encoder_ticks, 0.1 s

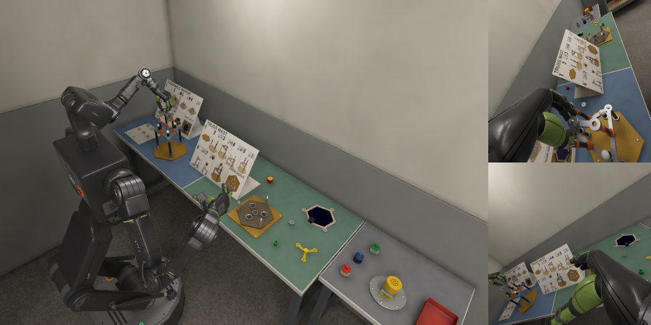R joints -14 39 73 122 -66 91 -132, 277 -381 376, 23 92 -31, 97 -25 0, 96, tips 15 -12 123, 21 106 124, 4 106 125, -13 107 122, -28 104 102. L joints 73 45 -30 54 83 -101 -56, 563 391 299, -1 -1 -100, -50 87 -1, 17, tips 15 -30 124, 24 -62 126, 6 -61 125, -10 -42 56, -22 -42 51. Torso joints 440. Base. Camera -196 -995 1141, 57 54 -63, 71 -70 4
1885,2491,2874,3437,1292,3081,541,96,15,-12,123,21,106,124,4,106,125,-13,107,122,-28,104,102,2880,2564,1712,2666,2996,897,1408,17,15,-30,124,24,-62,126,6,-61,125,-10,-42,56,-22,-42,51,440,0,0,2048

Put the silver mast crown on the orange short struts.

1885,2491,2875,3437,1292,3081,541,96,15,-12,123,21,106,124,4,106,125,-13,107,122,-28,104,102,2864,2569,1719,2672,3002,905,1409,2,15,-40,121,23,-55,124,6,-57,123,-10,-42,56,-21,-41,51,440,0,0,2048
